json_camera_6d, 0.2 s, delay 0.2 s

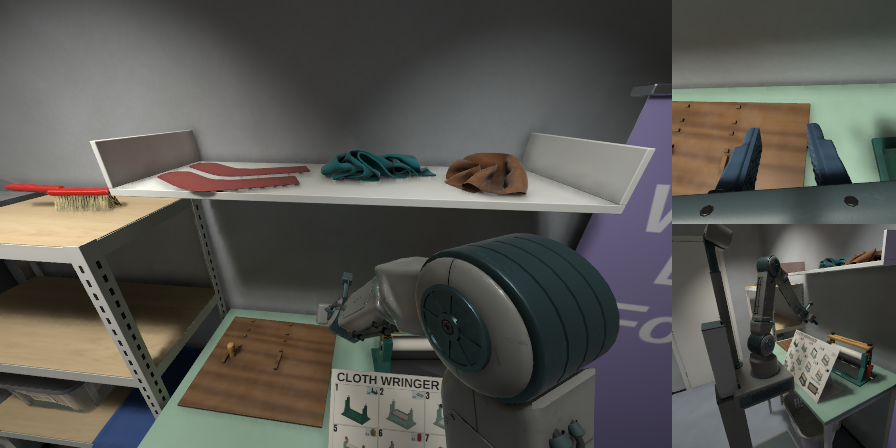R -5 252 707, -13 27 95, 99 9 11, 38. Base. Camera 808, 0 -91 -42
{"arm": {"position": [-0.005, 0.252, 0.707], "rotation": [0.059, -0.959, 0.277, 0.989, 0.093, 0.114], "gripper": 0.038}, "base": [0.000, 0.000, 0.000]}

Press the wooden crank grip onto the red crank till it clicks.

{"arm": {"position": [-0.121, 0.277, 0.738], "rotation": [0.016, -0.998, 0.066, 0.994, 0.023, 0.104], "gripper": 0.038}, "base": [0.000, 0.000, 0.000]}
